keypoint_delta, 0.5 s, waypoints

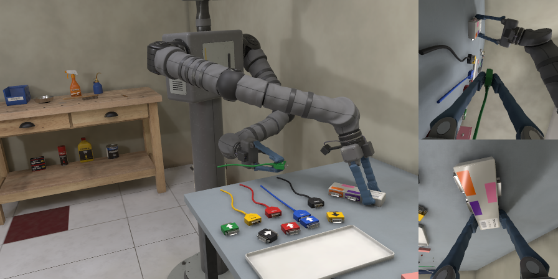R 441 472 922, 30 93 -23, 62 0 78, 51. L 194 406 1033, 55 0 -83, 0 -100 -1, 14. Camera 492, -2 29 96, 100 6 0

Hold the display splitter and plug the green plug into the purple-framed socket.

R483475533479500504489500464 L500500500500514500500486500
